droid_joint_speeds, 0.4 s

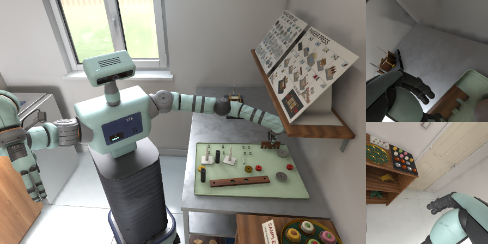R joints 113 92 -58 100 137 -118 77, 456 -326 436, 0 0 -100, 100 0 0, 81, tips 13 -10 103, 18 89 104, 3 90 105. L joints 61 71 -52 34 100 -126 161, 431 693 60, 0 0 -100, 79 -61 0, 25, tips 13 -20 104, 20 -57 106, 5 -58 105. Torso joints 231. Base. Camera 989 -219 874, -70 43 -57, 55 83 -4

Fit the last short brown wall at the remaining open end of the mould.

[0.00, 0.00, 0.00, 0.00, 0.00, 0.00, 0.00, 0.00, 0.000, 0.000, 0.000, 0.000, 0.000, 0.000, 0.000, 0.000, 0.000, -0.01, -0.02, 0.00, -0.03, -0.03, 0.04, -0.03, 0.87, 0.000, -0.012, 0.000, 0.000, 0.018, 0.000, 0.000, 0.016, 0.000, 0.000, 0.000, 0.000, 0.000]
